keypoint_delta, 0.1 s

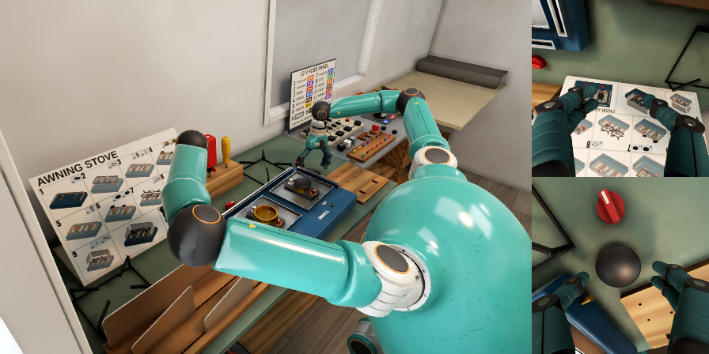R 221 710 1163, 0 100 0, 91 0 41, 88, tips 0 -53 145, 12 52 146, -12 52 147. L -201 602 731, -23 95 19, -59 2 -81, 63, tips 0 41 146, 12 -39 147, -12 -39 147. Base. Camera 752, 3 55 83, 100 -5 0

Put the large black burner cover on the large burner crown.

R497520500496500498504500502t500501500i500500500m500500500 L500500500498500496503500503t500500500i500499500m500499500 B500500500
